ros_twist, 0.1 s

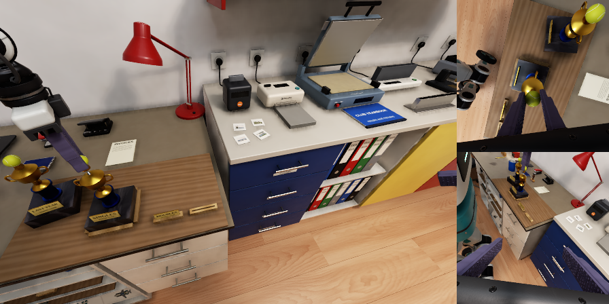R 271 -277 1079, 38 67 -64, 92 -37 15, 128. L 435 391 971, 0 0 -100, 74 67 0, 30. Base. Camera 152 5 1297, 72 5 -69, 7 -100 0

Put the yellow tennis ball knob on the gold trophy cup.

right_twist: {linear: {x: 0.000, y: 0.000, z: 0.000}, angular: {x: 0.00, y: 0.00, z: 0.00}}
right_gripper: {position: 0.128}
left_twist: {linear: {x: -0.011, y: -0.001, z: -0.031}, angular: {x: 0.00, y: 0.00, z: 0.00}}
left_gripper: {position: 0.000}
cmd_vel: {linear: {x: 0.000, y: 0.000}, angular: {z: 0.00}}
